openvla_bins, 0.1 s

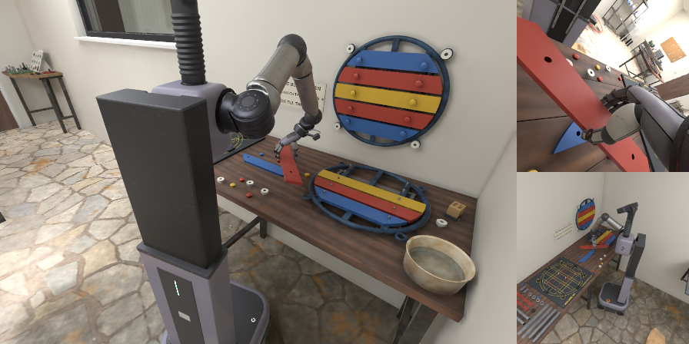R 121 -61 1074, 0 86 51, -100 3 -6, 53, tips 14 7 105, 17 72 105, 3 72 105, -11 73 102. Base. Camera 594, 0 -86 -51

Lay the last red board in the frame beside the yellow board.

144 128 126 128 149 141 121 128 128 128 128 128 128 128 128 128 128 128 128 128 128 128
